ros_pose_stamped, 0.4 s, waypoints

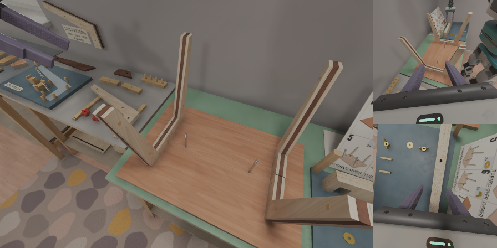R 273 -672 134, 7 18 -98, 92 -39 0, 74. L 513 288 411, 3 -82 -57, -100 -3 0, 66. Base. Head 0 50. Camera 147 0 595, 65 0 -76, 0 -100 0
right_pose: {position: {x: 0.2730, y: -0.6721, z: 0.1343}, orientation: {x: -0.829, y: -0.551, z: -0.079, w: 0.054}}
right_gripper: {position: 0.0738}
left_pose: {position: {x: 0.5133, y: 0.2875, z: 0.4111}, orientation: {x: 0.636, y: -0.618, z: 0.333, w: 0.321}}
left_gripper: {position: 0.0658}
base: {forward: 0.0000, left: 0.0000, turn_left: 0.000}
head: {pan: -0.001, tilt: 0.868}

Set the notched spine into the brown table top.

right_pose: {position: {x: 0.2745, y: -0.6932, z: 0.1256}, orientation: {x: -0.829, y: -0.550, z: -0.086, w: 0.057}}
left_pose: {position: {x: 0.5131, y: 0.2879, z: 0.4111}, orientation: {x: 0.636, y: -0.618, z: 0.333, w: 0.321}}
head: {pan: -0.004, tilt: 0.867}
